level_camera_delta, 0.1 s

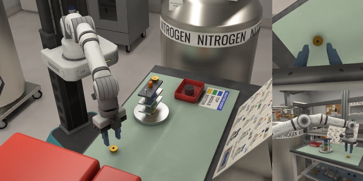R -127 827 890, 0 100 1, 76 0 65, 40. Base. Camera 900, -3 57 82, 100 5 0

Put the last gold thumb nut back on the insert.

R500516500 B500500500
